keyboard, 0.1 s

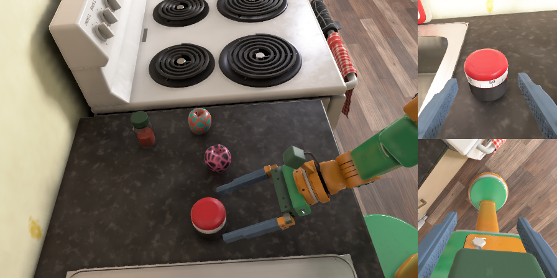R 418 256 580, 0 100 0, 78 0 63, 80. L -8 535 260, -91 41 -10, -10 0 99, 80. Camera 580, -6 78 62, 100 8 0

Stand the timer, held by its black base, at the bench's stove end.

L> a7 f7 s1
